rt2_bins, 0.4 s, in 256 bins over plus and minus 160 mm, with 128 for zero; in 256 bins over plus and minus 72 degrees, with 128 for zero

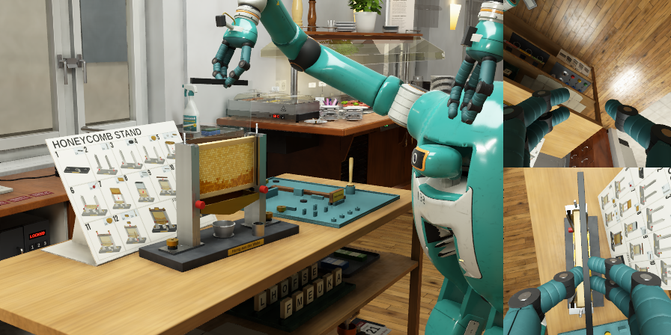R 552 -271 389, 40 14 -91, 36 -93 1, 1, tips 0 -10 145, 12 8 146, -12 8 146. L 376 324 365, 26 -10 -96, 44 90 3, 38, tips 0 28 146, 12 -27 146, -12 -27 147. Base. Camera 1136 1139 480, -41 -89 -19, -91 42 0

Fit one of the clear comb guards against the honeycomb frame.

0 134 130 122 126 133 128 255 128 128 128 128 128 128 128 128 128 128 128 128 128 128 128 178 128 128 128 128 128 128 128 128 128 128 128 128
